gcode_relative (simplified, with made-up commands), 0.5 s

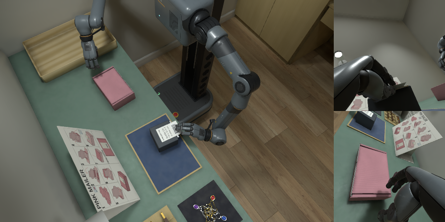R 513 -146 933, -7 -11 -99, 51 85 -13, 53, tips 17 12 123, 27 82 125, 6 82 124, -16 82 121. L 358 418 869, 67 -69 -27, -32 5 -94, 0, tips 17 -41 123, 24 -53 124, 6 -56 125, -13 -40 61. Base. Camera 685 800 2063, -25 -37 -90, -82 57 -1

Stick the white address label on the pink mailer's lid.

T1 G91 G1 X0.0 Y0.0 Z0.0 A0.0 B0.0 C0.0 S53.2
T2 G91 G1 X3.8 Y-25.6 Z63.0 A-1.5 B-10.2 C0.6 S0.0
T2 M100 (ring) -0.1 -0.5 -2.8
